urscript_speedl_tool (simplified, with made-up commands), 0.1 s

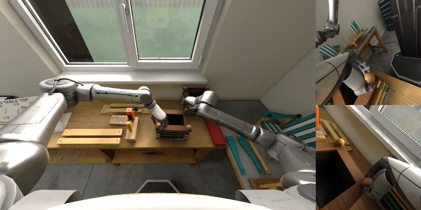R 204 597 471, 0 100 0, -41 0 91, 27, tips 15 29 134, 25 72 135, 7 73 135, -11 69 132. L 3 596 346, 0 100 0, -81 0 58, 27, tips 15 -29 134, 25 -72 135, 6 -72 135, -12 -67 131. Base. Head 0 49. Camera 787, 0 75 66, 100 0 0

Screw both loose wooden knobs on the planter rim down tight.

right: speedl(in_tool([-0.001, 0.007, 0.000, -0.02, 0.04, -1.85]), a=5)
right: rq_move(181)
right: set_thumb([0.000, -0.013, -0.002])
right: set_index([-0.003, 0.014, 0.001])
right: set_middle([0.000, 0.011, 0.001])
right: set_ring([0.000, 0.017, 0.000])
left: speedl(in_tool([0.006, -0.009, 0.006, -0.03, 0.03, -1.72]), a=5)
left: rq_move(181)
left: set_thumb([-0.003, 0.015, 0.001])
left: set_index([0.000, -0.017, 0.005])
left: set_middle([0.000, -0.022, 0.006])
left: set_ring([0.000, -0.020, 0.000])
set_base([0.000, 0.000, 0.00])
set_head([0.00, 0.00])
